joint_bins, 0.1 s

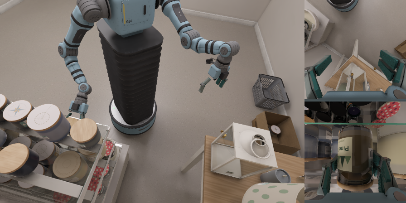R joints -27 32 94 -47 -43 98, 312 -522 824, 64 -64 -42, 71 71 0, 77. L joints 61 0 57 5 -113 -3, 555 192 1011, 9 -7 -99, 9 99 -7, 120. Torso joints 403. Camera 828 -395 1636, -46 35 -82, 53 85 7

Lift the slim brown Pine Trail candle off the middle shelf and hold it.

120 119 140 120 128 122 143 118 129 142 137 133 122 255 128
